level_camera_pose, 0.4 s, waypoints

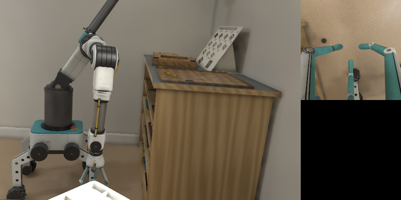R -204 772 1270, -2 100 8, -91 -6 41, 50, tips 0 -32 199, 27 15 199, -27 15 199. Base. Camera 1016, 2 23 97, 100 -8 0
R449693568498600508409494541050t500500500i500500500m500500500 B500500500

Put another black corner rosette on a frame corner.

R463706584504599516410497543050
